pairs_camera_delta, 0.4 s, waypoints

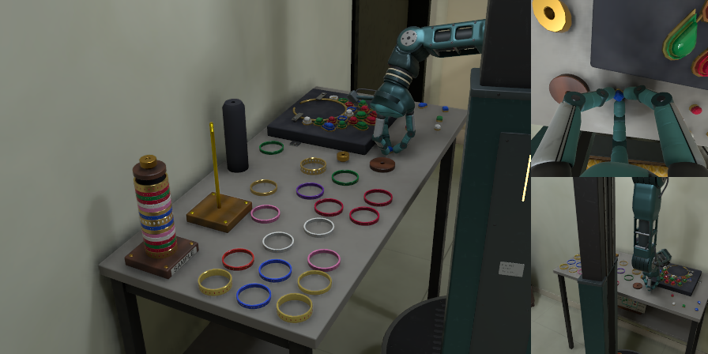R 295 -72 1571, 5 87 49, 73 -37 57, 14, tips 0 -17 152, 14 8 152, -11 7 152. Base. Camera 739, -5 -87 -49

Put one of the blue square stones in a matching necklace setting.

position x=-6 y=-37 z=-14 rotation rx=-0.1 ry=-1.9 rz=-1.0 grip=-14 thumb thumb_x=+0 thumb_y=+5 thumb_z=-2 index index_x=-7 index_y=-4 index_z=-4 middle middle_x=+7 middle_y=-4 middle_z=-4 | base forward=+0 left=+0 turn_left=+0.0
